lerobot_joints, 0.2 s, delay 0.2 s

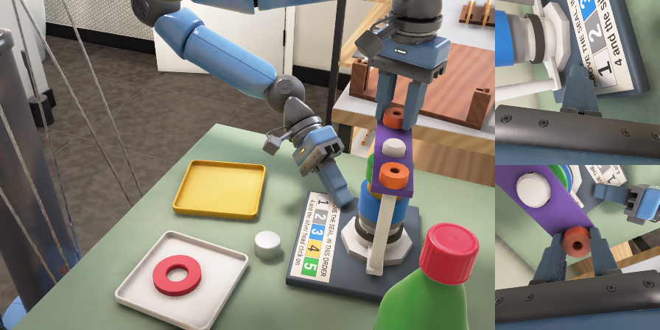R joints -18 53 44 0 -97 -46, 679 -23 1057, 0 0 -100, -89 45 0, 33. L joints -14 14 58 54 -30 24, 617 -16 876, 61 -58 -54, -40 37 -84, 0. Torso joints 806. Base. Camera 644 -693 1418, -23 78 -58, 96 28 -1
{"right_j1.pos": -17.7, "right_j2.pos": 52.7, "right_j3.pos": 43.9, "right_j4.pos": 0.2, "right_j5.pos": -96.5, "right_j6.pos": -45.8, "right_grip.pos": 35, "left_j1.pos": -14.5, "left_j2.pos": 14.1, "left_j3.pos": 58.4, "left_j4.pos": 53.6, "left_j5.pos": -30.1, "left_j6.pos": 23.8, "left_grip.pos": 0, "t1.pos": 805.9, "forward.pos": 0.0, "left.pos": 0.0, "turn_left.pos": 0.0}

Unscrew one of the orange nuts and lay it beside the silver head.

{"right_j1.pos": -17.4, "right_j2.pos": 53.6, "right_j3.pos": 42.3, "right_j4.pos": 0.4, "right_j5.pos": -96.1, "right_j6.pos": -94.1, "right_grip.pos": 0, "left_j1.pos": -14.7, "left_j2.pos": 15.4, "left_j3.pos": 55.1, "left_j4.pos": 53.7, "left_j5.pos": -29.3, "left_j6.pos": 23.2, "left_grip.pos": 0, "t1.pos": 805.3, "forward.pos": 0.1, "left.pos": -0.1, "turn_left.pos": 0.0}
